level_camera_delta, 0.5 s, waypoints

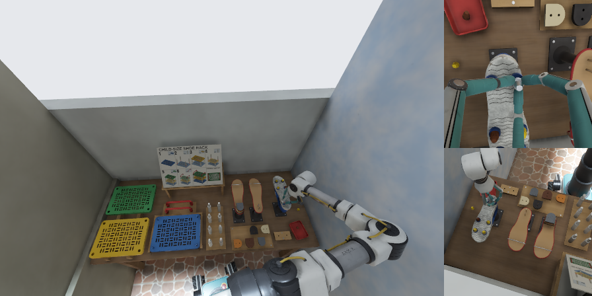R 409 1078 464, -12 99 1, -87 -11 47, 11, tips 0 -11 198, 10 6 199, -10 7 199. Base. Camera 2033, 0 75 66, 100 1 0

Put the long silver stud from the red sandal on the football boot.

R501505500501500504489t500505498i491497498m511495496 B500500500
